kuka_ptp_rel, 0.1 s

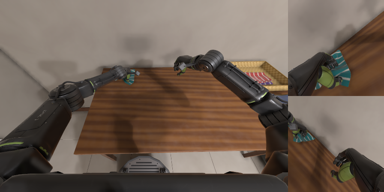R joints 59 48 -53 104 46 -62 34, 589 -199 961, 25 7 -97, 93 26 26, 19, tips 15 30 124, 21 64 125, 4 64 125, -13 64 122, -27 66 109. L joints 69 16 -86 50 36 -40 56, 716 119 793, 20 -1 -98, -98 3 -20, 38, tips 15 -20 124, 21 -73 125, 4 -73 125, -13 -74 122, -28 -75 109. Torso joints 393. Base. Head 0 52. Camera 100 -1 1354, 61 0 -79, 0 -100 0

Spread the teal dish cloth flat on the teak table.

L: PTP_REL {A1 -0.25, A2 -0.17, A3 0.05, A4 -0.46, A5 -0.15, A6 0.35, A7 -0.03}
L: GRIP(37.7)
